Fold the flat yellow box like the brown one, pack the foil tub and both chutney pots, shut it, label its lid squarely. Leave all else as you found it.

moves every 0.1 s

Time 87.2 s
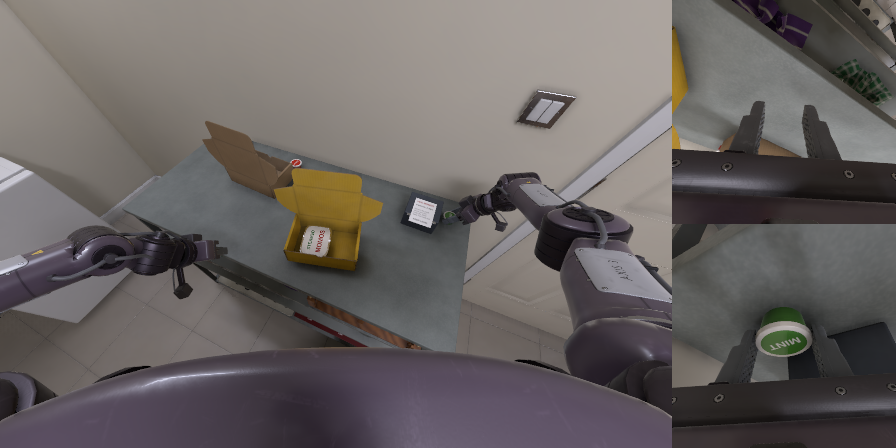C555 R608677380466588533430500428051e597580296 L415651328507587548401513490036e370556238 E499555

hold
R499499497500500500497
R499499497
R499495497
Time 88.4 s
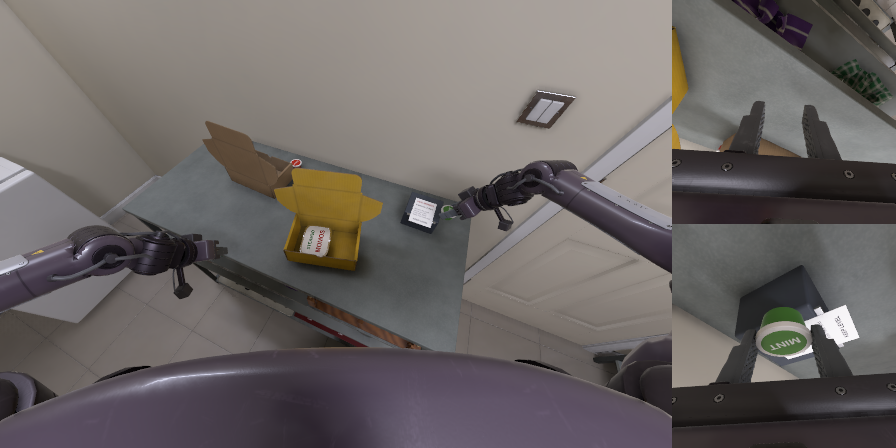C555 R592653366472588538420500440050e623568271 L415651328507587548401513490036e370556239 E499555

R456499469500516501500
R456499468500516501500
R456500468500516500500
R457500469500516500500
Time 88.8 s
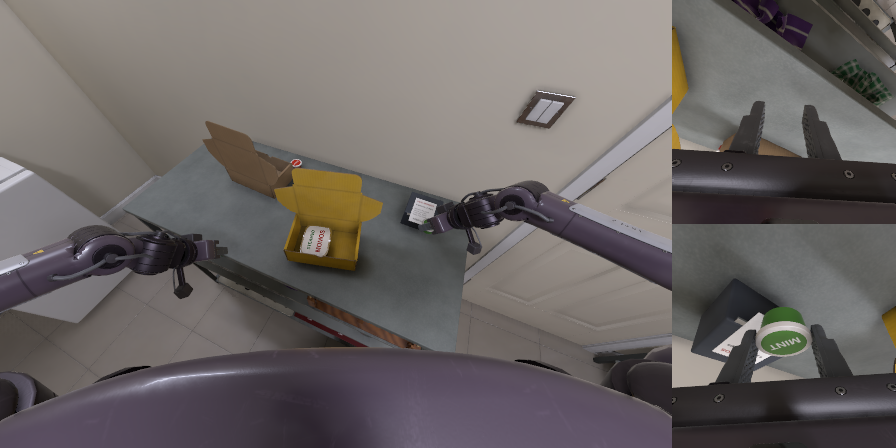C555 R573653353483588544408501462050e626568264 L415651328507587548401513490036e370556239 E499555

R456500470500516501500
R455499473500516501500e491508516
R453499482500516500500e482516529
R451499493500516500500e471524540
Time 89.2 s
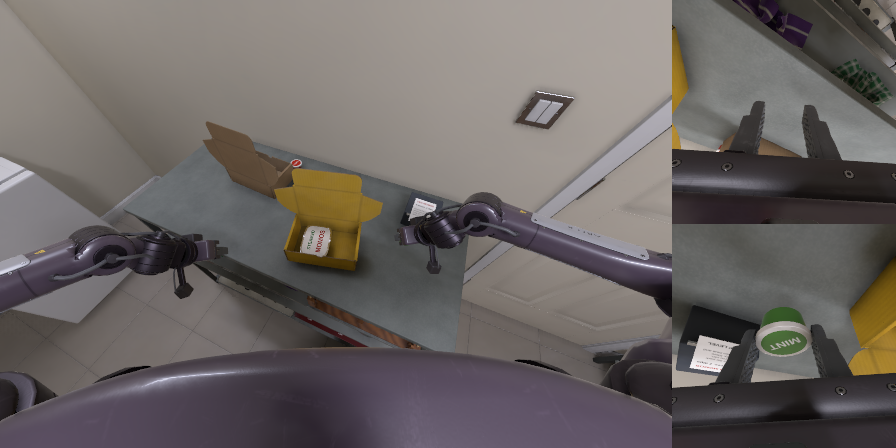C555 R552653343493588547401500486050e623573270 L415651328507587548401513490036e370556239 E499555

R449500499499516500500e460528547
R448499504500517500500e450526550
R448499506500517500500e441519550
R449499506500516500500e435515544
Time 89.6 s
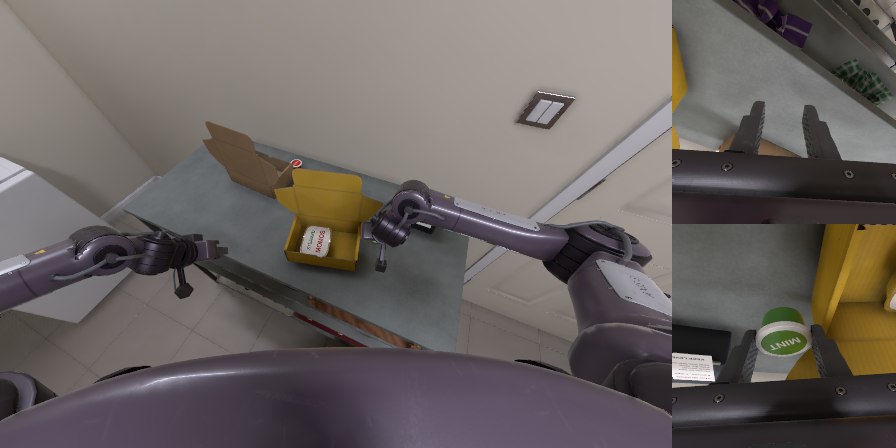C555 R530654345505588547401500510050e602584290 L415651328507587548401513490036e370556239 E499555

R449500509500510500500e438511534
R450502512e446507524
R461503520e458502516
R473505525e470502509
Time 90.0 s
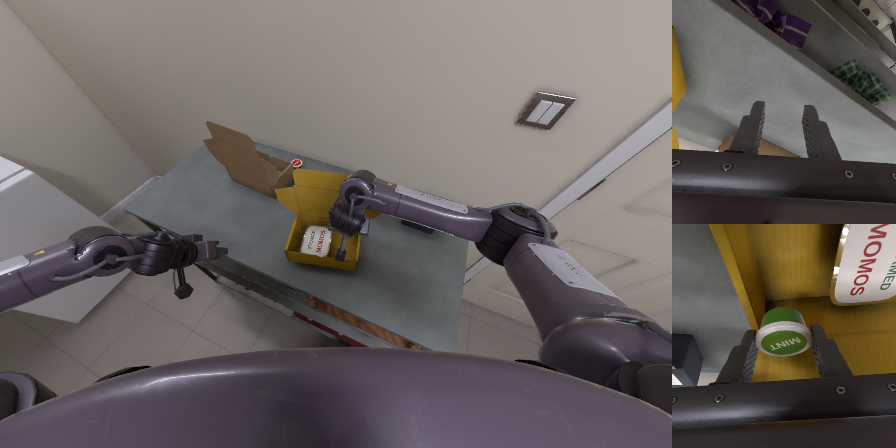C555 R511655353508588546401501516050e579587302 L415651328507587548401513490036e371556239 E499555

R487504518e483504503
Re495502501
hold
R502499498
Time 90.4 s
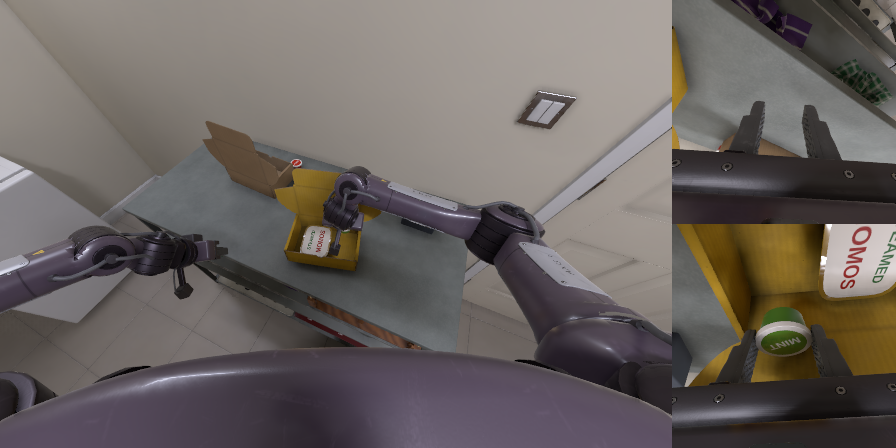C555 R508656356508588546401500516050e575588303 L415651328507587548401513490036e370556239 E499555

R501502499
R501519499
R501537499
R502542499
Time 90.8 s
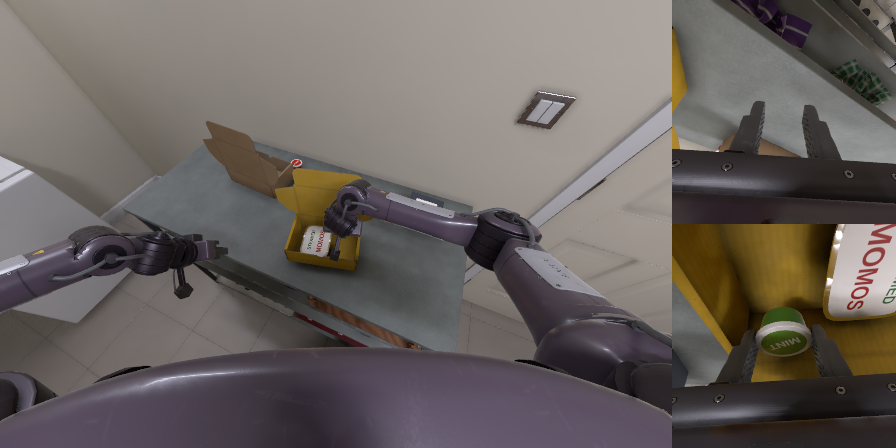C555 R508666356508588546401500516050e575590301 L415651328507587548401513490036e371556239 E499555

R502537499e498506497
R501525499501499501500
R500514499501499501508
R501506499
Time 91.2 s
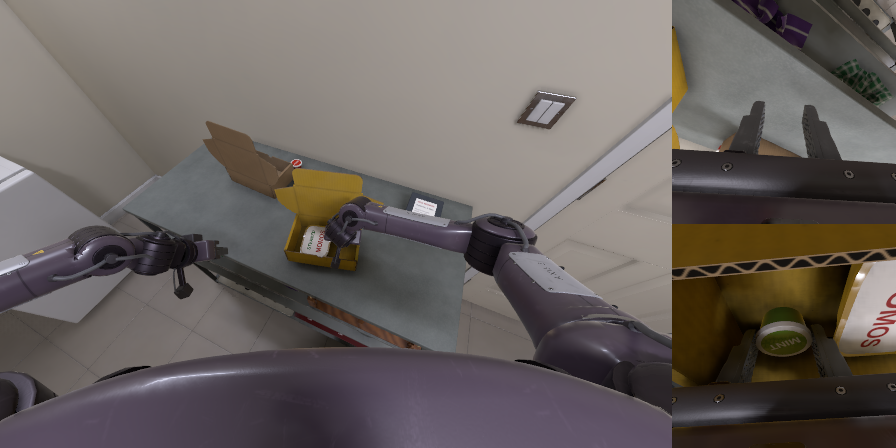C555 R508677356507588547401500515050e575592300 L415651328507587548401513490036e371556239 E499555

R501501498500500500500
hold
hold
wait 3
R502498499
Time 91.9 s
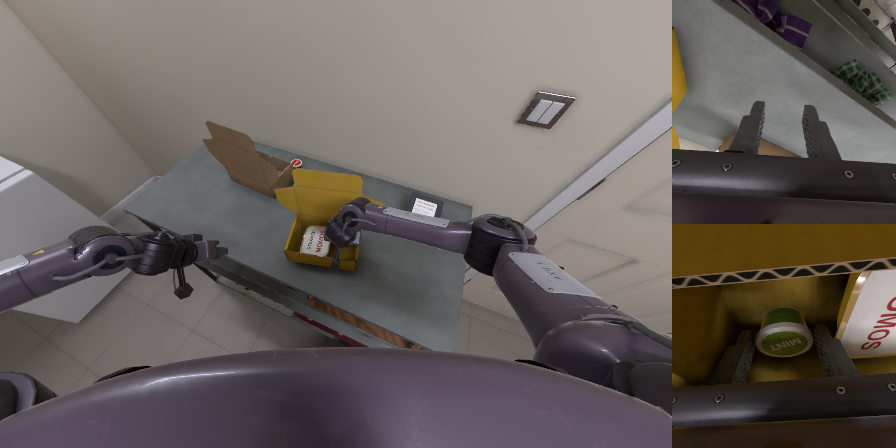C555 R509677356507588547401500515058e575593300 L415651328507587548401513490036e371556239 E499555

hold
hold
hold
R503476498
R505454496e508490503
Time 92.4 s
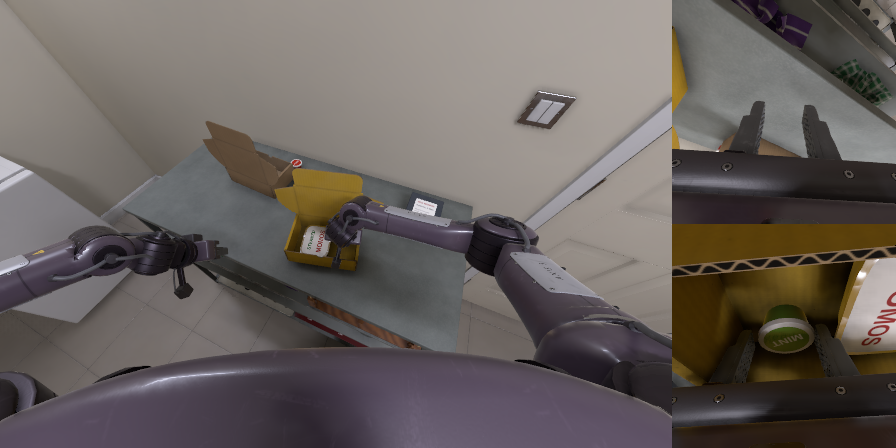C555 R509673356507588546401500515058e576592300 L415651328507587548401513490036e371556238 E499555

R514449490500500501500e516489501
R525454483499499501509e526489497
R535460482499498502500e536488492
R540463485499497503500e543479490
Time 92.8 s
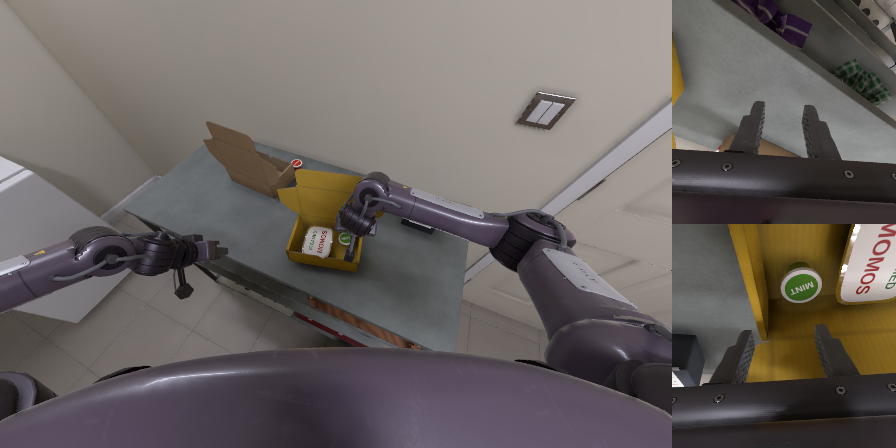C555 R518653350504589546401497514060e588587298 L415651328507587548401514490036e371556239 E499555

R543466492499497503500e545466490
R544467500499497504500e545461485
R544468505499497504500
R544468507499497504500
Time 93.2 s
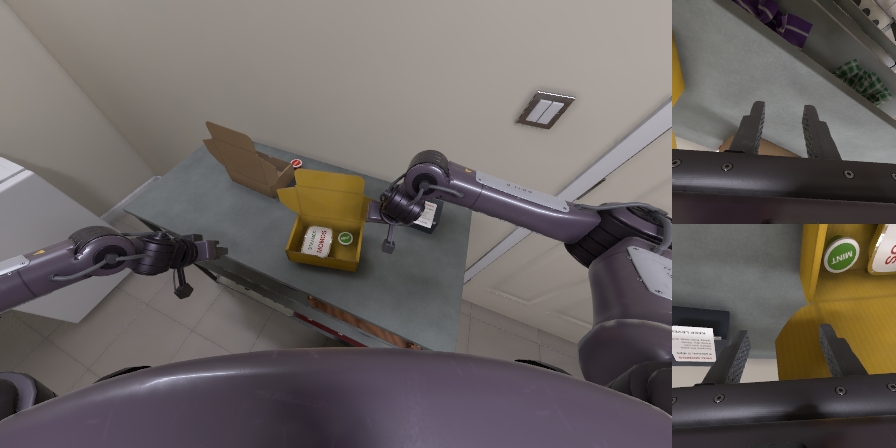C555 R536638350497589545401492509067e607573291 L415651328507587548401513490036e370556239 E499555

R544468508499497504500
R544469509499497503500 L501499499
R544469510499497503500
R544469510499497504500
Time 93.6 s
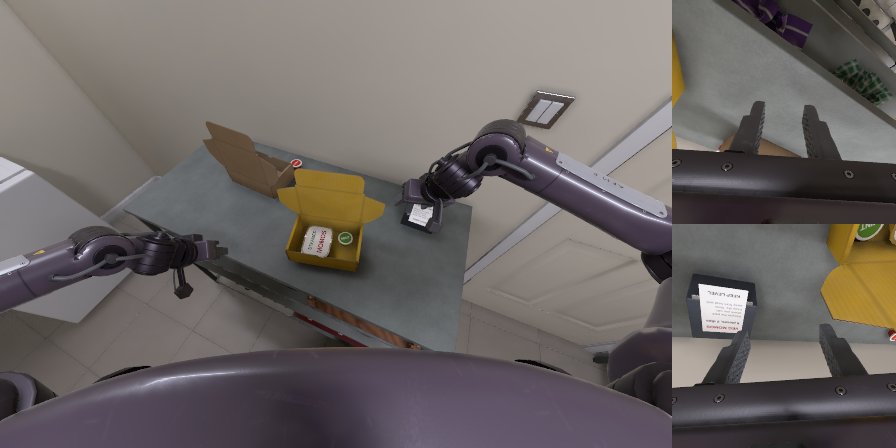C555 R555625354490589544401487504067e620566278 L415651328507587548401513490036e370556239 E499555

R544469509499497504500
R543469509499497504500
R543469508499497503500
R543469508499497503500
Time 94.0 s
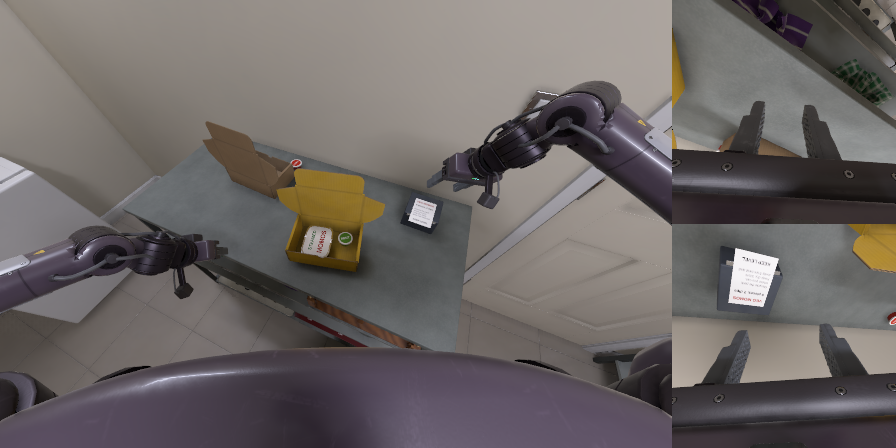C555 R574611359483589541402481500067e626560269 L415651328507587548401513490036e370556239 E499555

R544469509e503488496
R541471509e502484499
R525482505500500500500
R508494501
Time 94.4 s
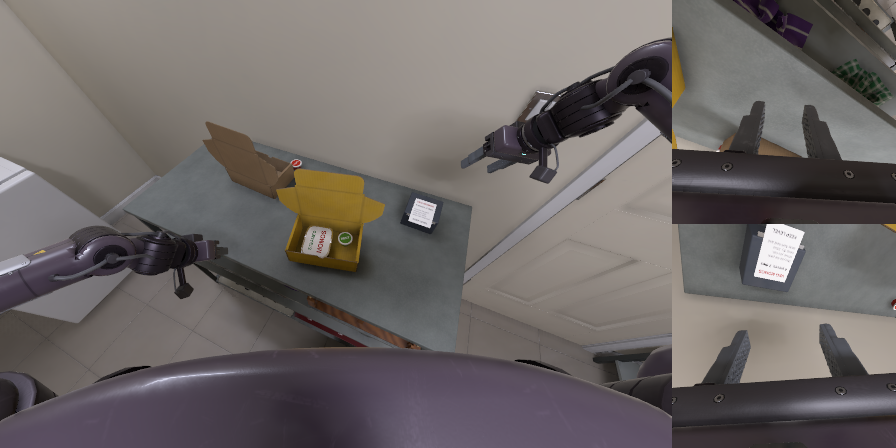C555 R590600363480589541402479498067e627555267 L415651328507587548401513490036e370556239 E499555

hold
hold
hold
hold
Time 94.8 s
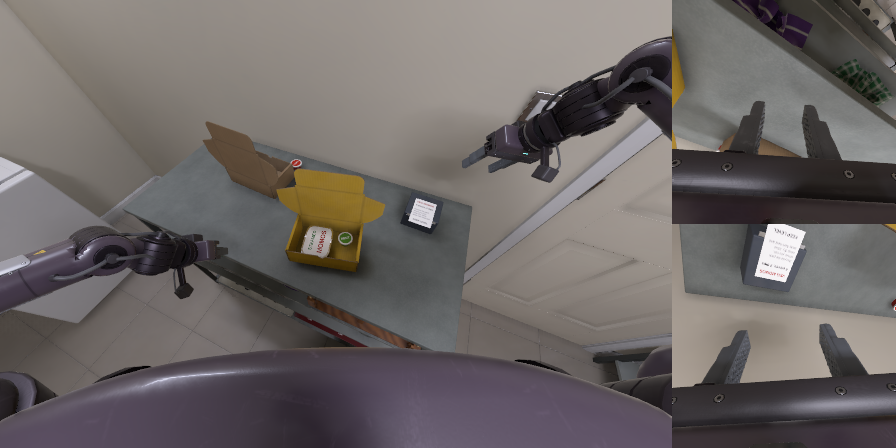C555 R590600363480589541402479498067e627555267 L415651328507587548401513490036e370556239 E499555

R499499498
hold
R499500499
hold
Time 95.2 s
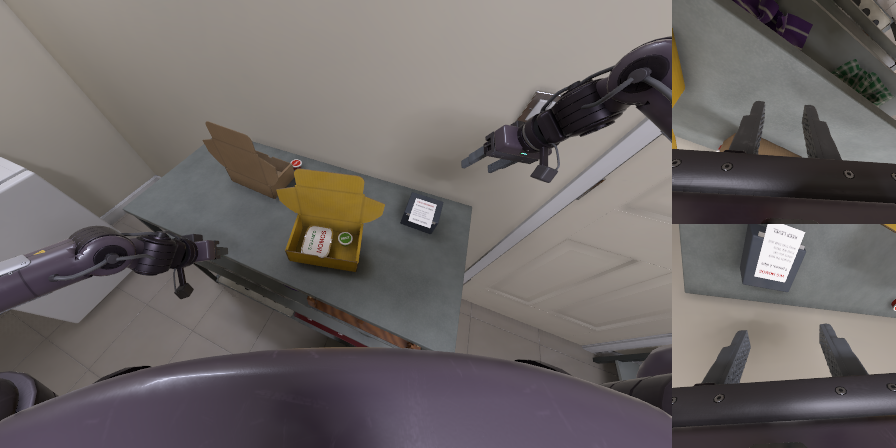C555 R590600363480589541402479498067e627555267 L415651328507587548401513490036e370556239 E499555

hold
hold
B501503501
B505511504
B511522509
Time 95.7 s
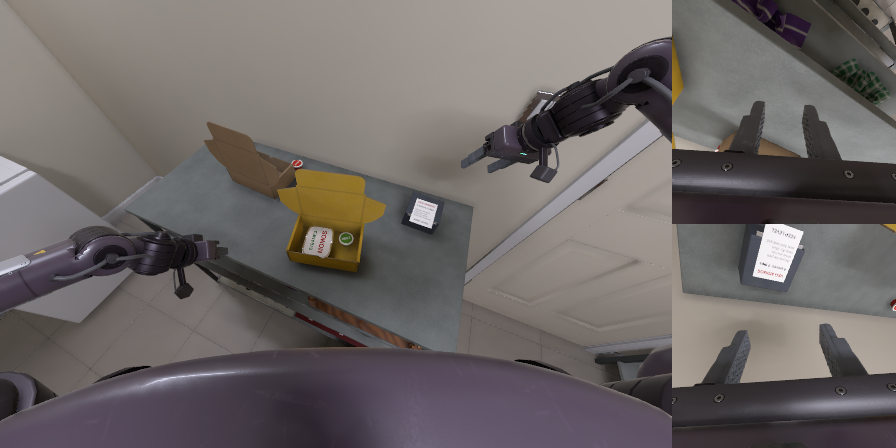C555 R590600363480589541402478498067e625555268 L414651328507587548401513490036e368557240 E499555

B517534513
B521543517
B524550520
B526554522
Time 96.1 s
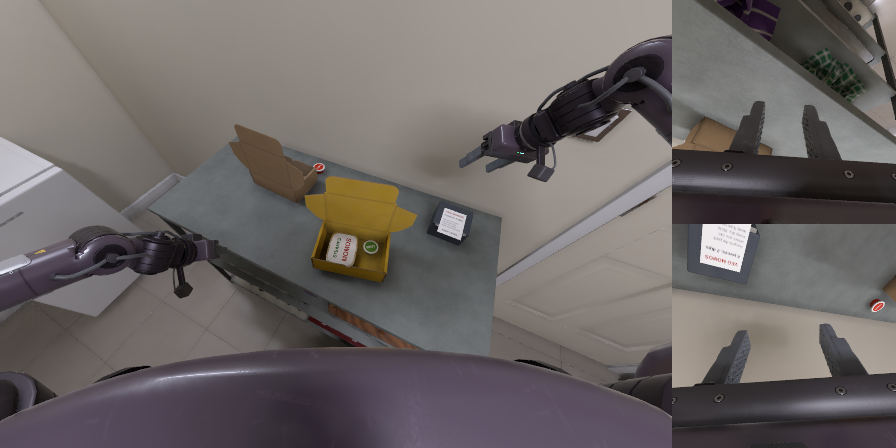C555 R589601363480589540402479498067e626555268 L414651328507588548401513490036e369557239 E499555

B527556522
B527555521
R502499497 B525551520
B522545518
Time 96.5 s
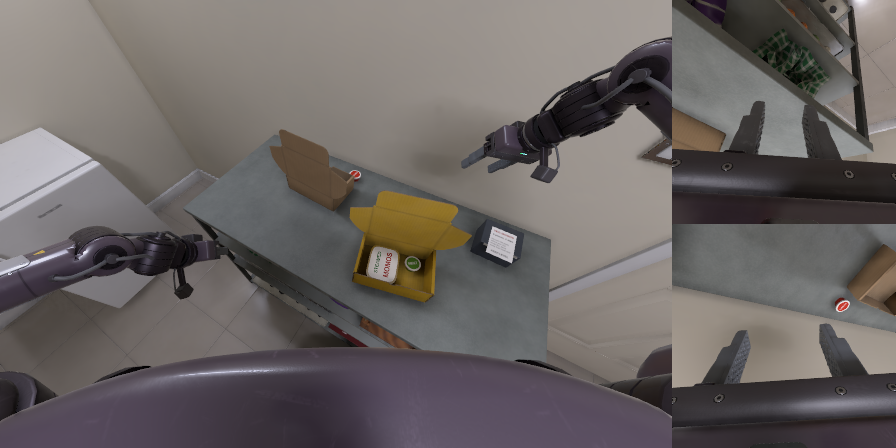C555 R590600362480589541402479498067e627555267 L415651328507587548401513490036e370556239 E499555

B517536515
B513526511
B507515506
B503506502
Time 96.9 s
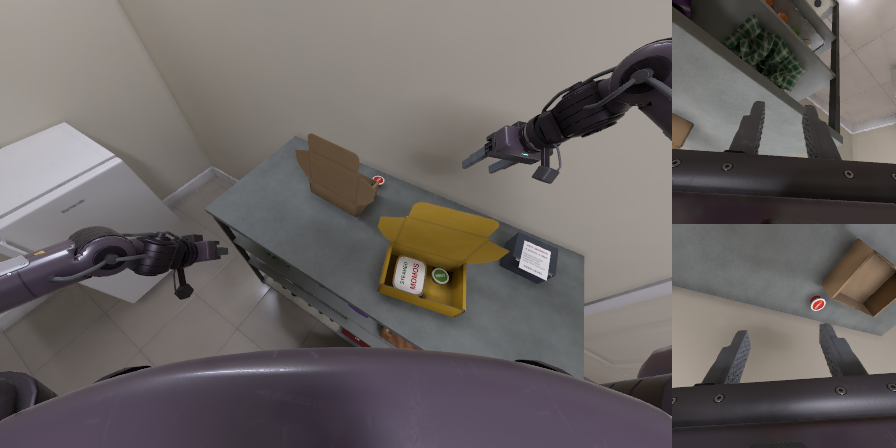C555 R591600362481589540402479498067e629555265 L416652327508587548401514490036e372556238 E499555

B506507503
B514516508
B523527513
B530537517
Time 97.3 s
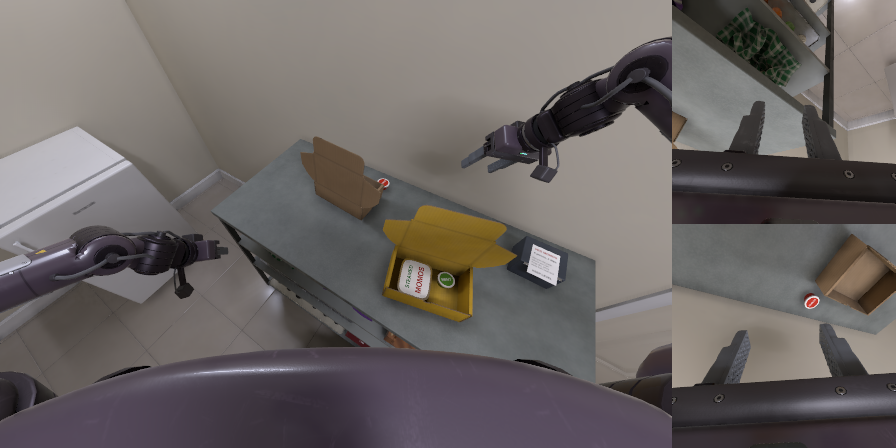C554 R589601364479589541402478498067e623555270 L413650329506587548401513490036e366557242 E499555

B535544520
B538548522
B539549523
B538548523
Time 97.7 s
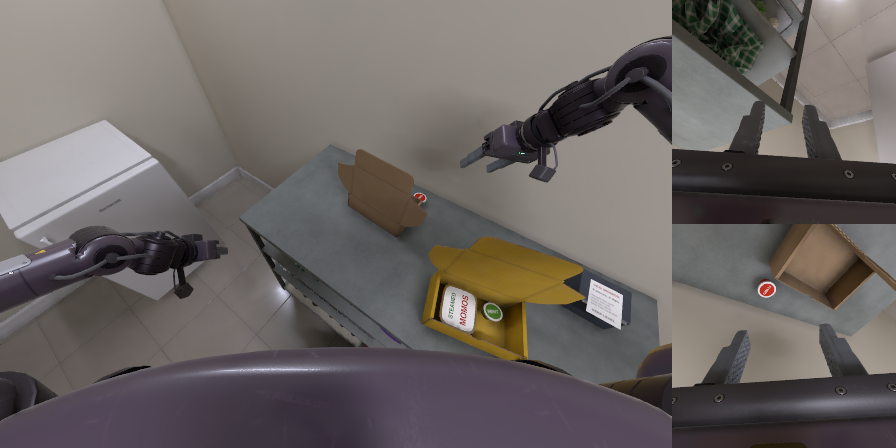C555 R590600363480589540402479498067e628555266 L415652328507588548401514490036e371556238 E499555

B536545521
B532539519
B527533516
B520525512
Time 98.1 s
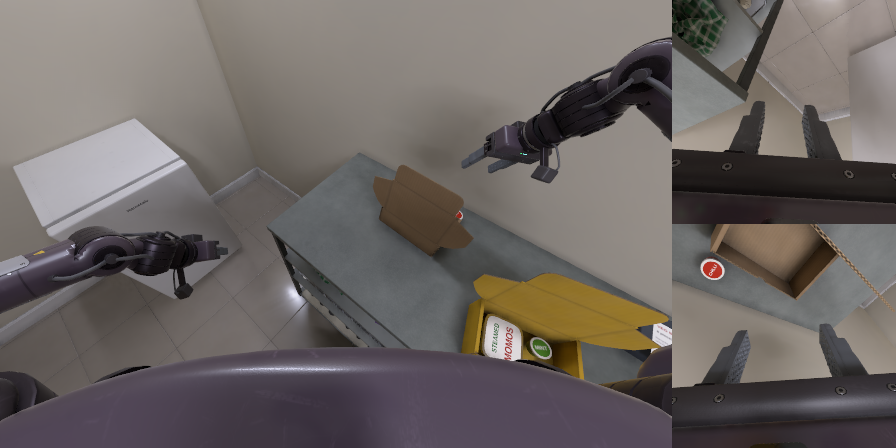C555 R590600362480589540402479498067e628555266 L415651327507588548401514490036e371556238 E499555

B512515507
B504505503
hold
hold
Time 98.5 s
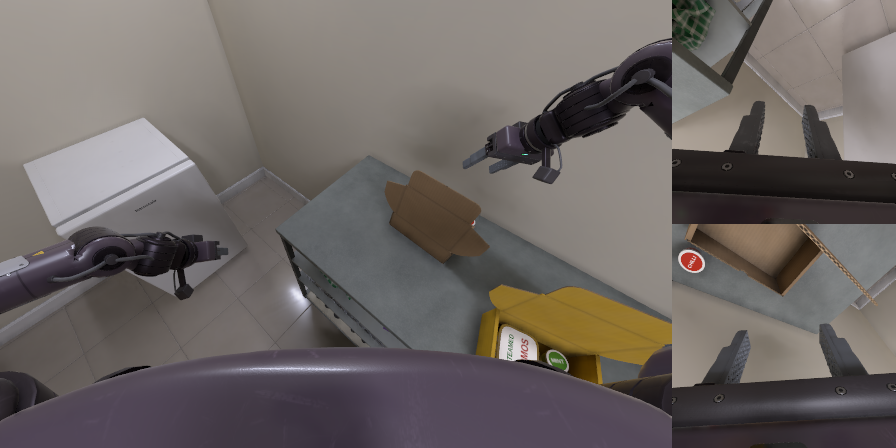C555 R591600362480589541402479498067e628555266 L416651327507587548401513490036e371556238 E499555

hold
hold
hold
hold
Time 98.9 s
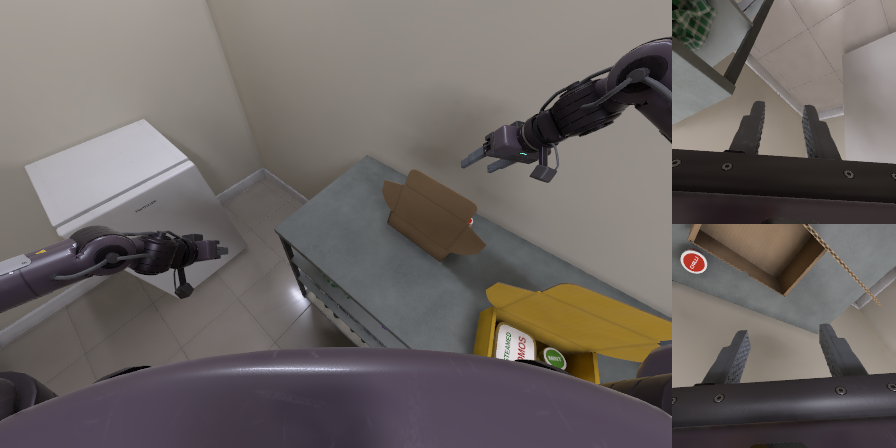C555 R590600363480589540402479498067e627555267 L415651328507588548401513490036e370557239 E499555

hold
hold
hold
E497500
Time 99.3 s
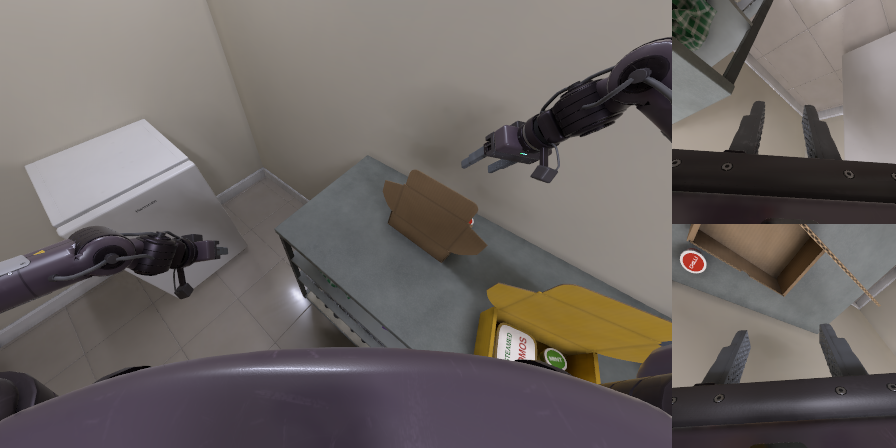C555 R590600363480589541402479498067e627555267 L415651328507587548401513490036e370556239 E499555

E481499
E452497
E418495
E388493
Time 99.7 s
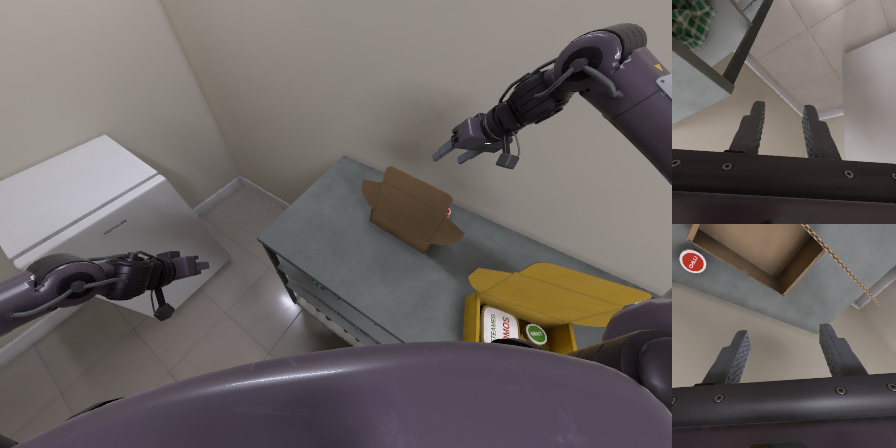C554 R567600376474589537404479482067e619555287 L400651312499587548404513474036e371557217 E489554

E368492
E363491
E371492
E394493
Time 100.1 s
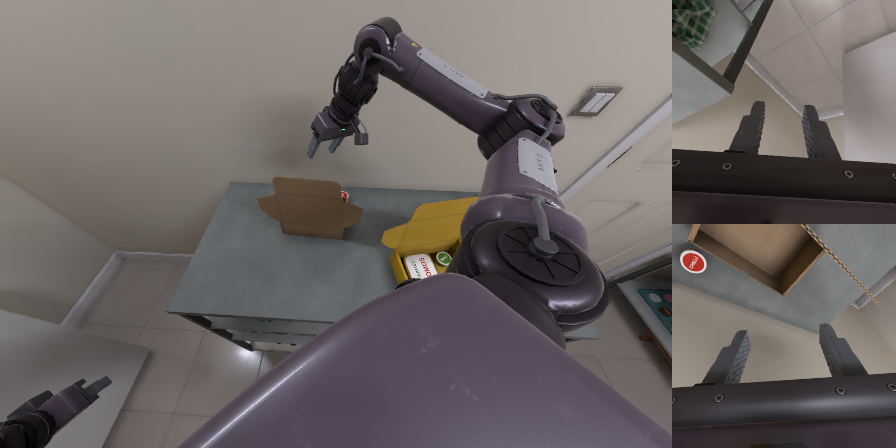C552 R479601388458589516429479433067e571556342 L373652244473587540434513426036e400557148 E457552

E427495
hold
hold
hold
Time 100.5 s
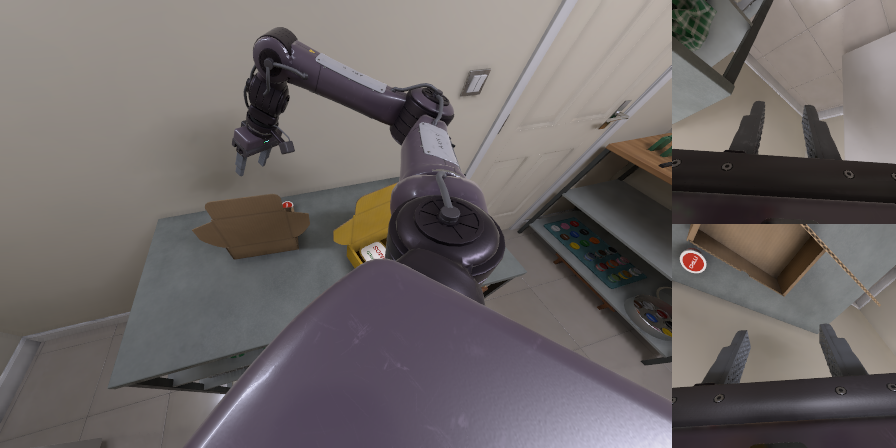C551 R441601378455589505448479417067e541556356 L374652212464587532454513412036e424558126 E442551

hold
hold
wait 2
R506515512501503498500
R511531526501506495500
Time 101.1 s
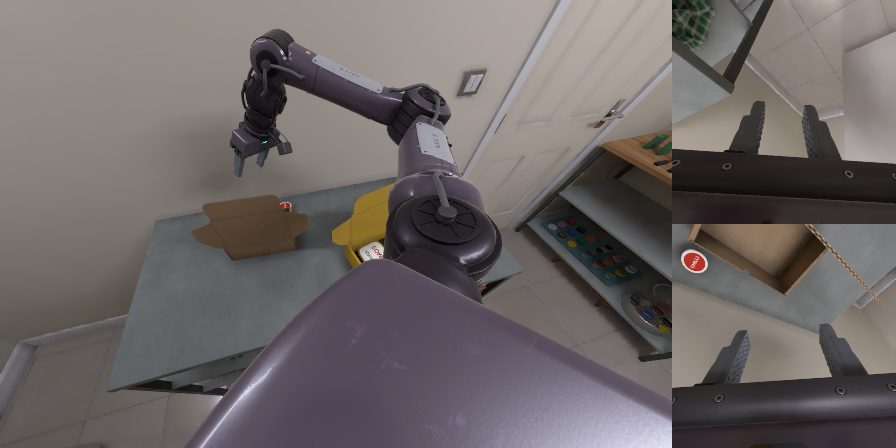C551 R441604379456590507447480418067e541557356 L374652211464587532455513412036e425558125 E442551

R514538531501507494500
R513537532502507495500
R514536531502507494500
R513535529502507494500
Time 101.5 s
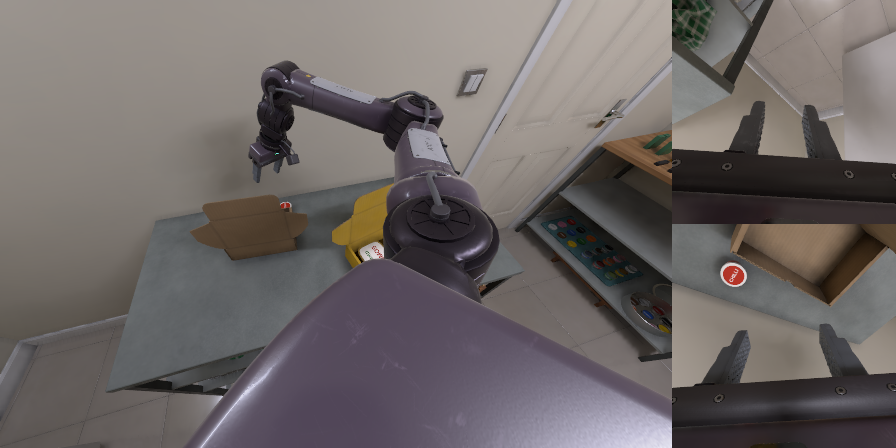C551 R447621393466593512437487424067e538560356 L374652211464587532455513412036e425558125 E442551

R512537528502507495500
R511538527502507495500
R509540524502508494500
R506542520502507494500
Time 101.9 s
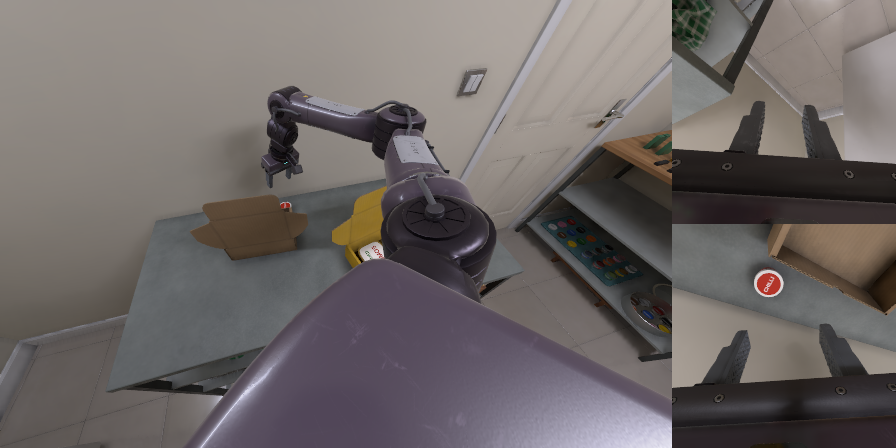C551 R451638406476595518428494431067e531564356 L374652211464587532455513412036e425558125 E442551

R502544515502506495500e475512498
R499546509502505497500
R495545505
R495543503
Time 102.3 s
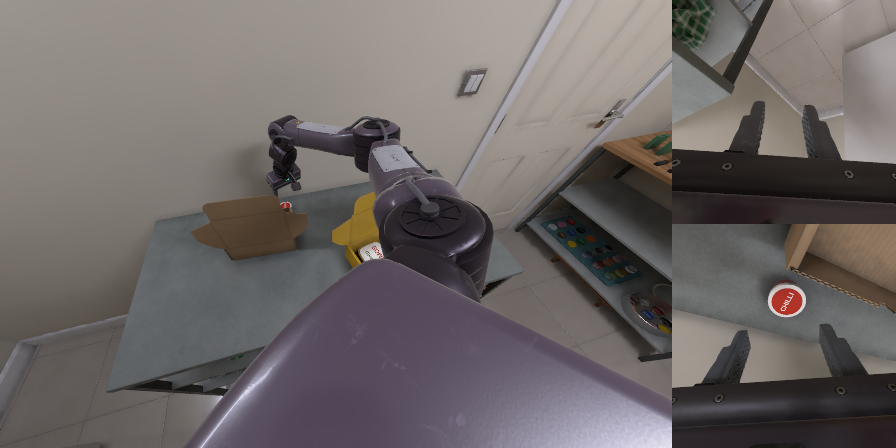C551 R451659411482596521423500436067e522571355 L375652211464587532455513412036e425558125 E442551

R497526501
hold
hold
R501498499
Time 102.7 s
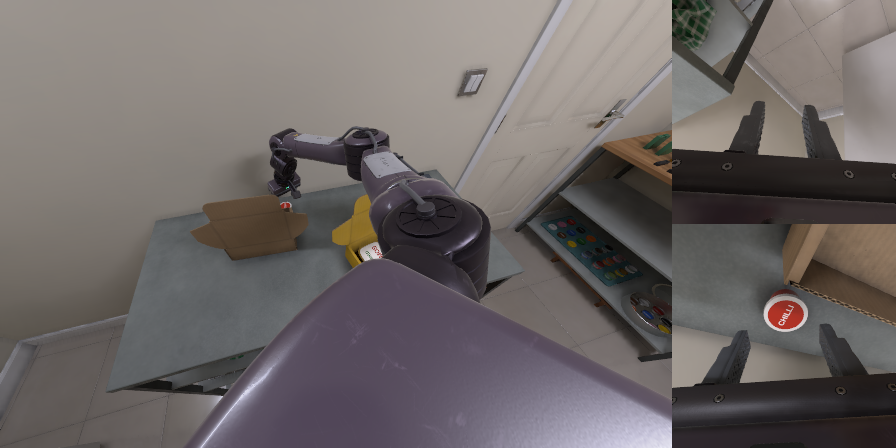C551 R450666411482596521423500436067e519574354 L375652211464587532455513412036e425557125 E442551

hold
R500501499500500499497
R498509501
R496517502
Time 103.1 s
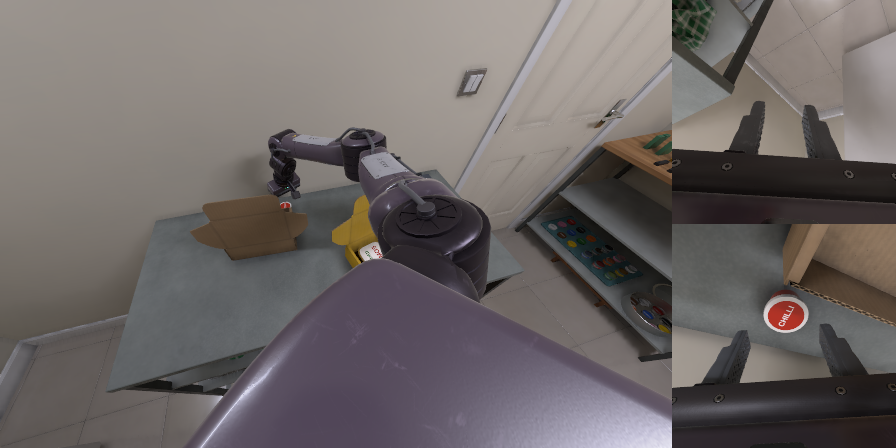C551 R449667412483596521423500436067e516575354 L375652211464587532455513412036e425558125 E442551

R497522502
R498521501
R500518501
R501513500500500501497
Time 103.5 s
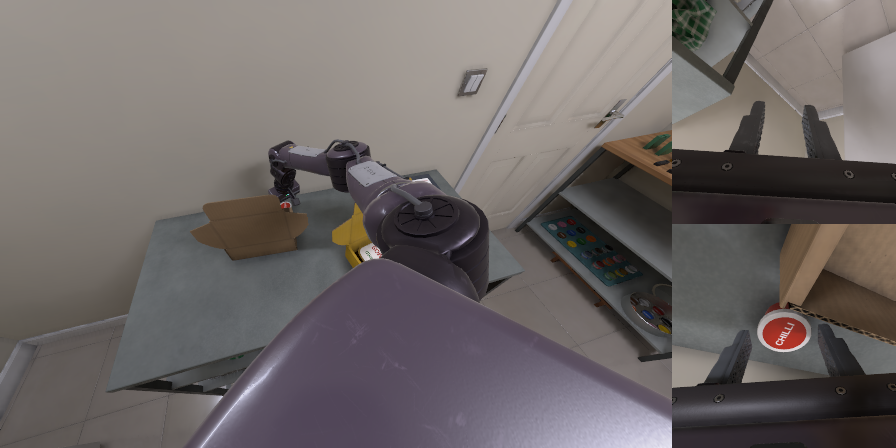C551 R448677413483596521423500436064e509580350 L375652211464587532455513412036e425558125 E442551

R501507499
R501502499500500500497
hold
R501499499501500500497
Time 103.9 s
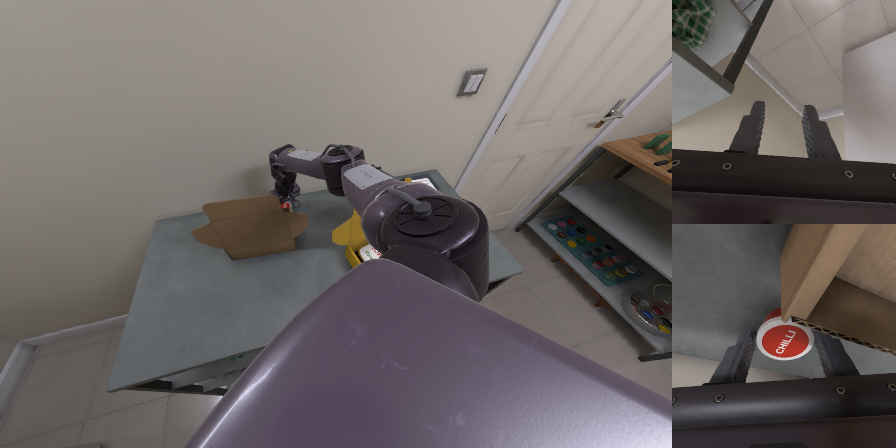C551 R448679413482596521423500436058e507581349 L375652211464587532455513412036e425557125 E442551

R501499498
R501499498500500500497
hold
R501499499500500500497
